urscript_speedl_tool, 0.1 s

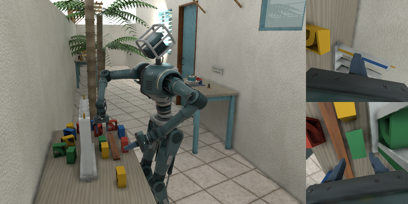R -387 729 1766, 1 100 0, -95 1 -30, 64. L -150 635 1286, -92 34 -17, -34 -94 -6, 0. Base. Camera 865, 0 27 96, 100 0 0

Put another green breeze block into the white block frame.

speedl(in_tool([0.000, 0.000, 0.000, 0.00, 0.00, 0.00]), a=5) # right
rq_move(107) # right
speedl(in_tool([0.000, 0.000, 0.000, 0.00, 0.00, 0.00]), a=5) # left
rq_move(255) # left
set_base([0.017, 0.107, 0.00])
